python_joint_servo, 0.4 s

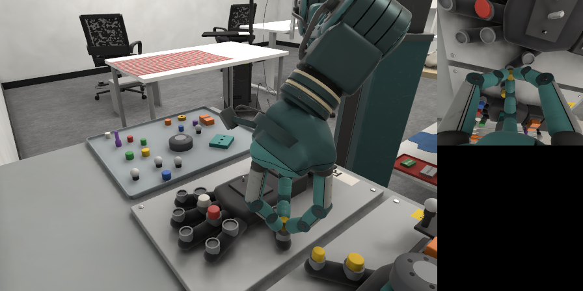R joints -87 40 58 -35 -78 -118, 168 543 64, 0 0 -100, -89 -46 0, 7, tips 0 -11 152, 11 6 152, -10 6 152. Torso joints 717. Base. Camera 211 845 332, 12 -88 -47, -99 -12 -3
arm.servo_j([-1.524, 0.700, 1.012, -0.611, -1.359, -2.068])
arm.gripper.move(0.007)
arm.move_thumb(0.000, -0.011, 0.152)
arm.move_index(0.011, 0.006, 0.152)
arm.move_middle(-0.010, 0.006, 0.152)
torso.move(0.717)
base.move(0.000, 0.000, 0.000)

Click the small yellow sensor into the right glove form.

arm.servo_j([-1.524, 0.701, 0.971, -0.616, -1.326, -2.045])
arm.gripper.move(0.006)
arm.move_thumb(0.000, 0.007, 0.141)
arm.move_index(-0.012, -0.007, 0.136)
arm.move_middle(0.012, -0.007, 0.136)
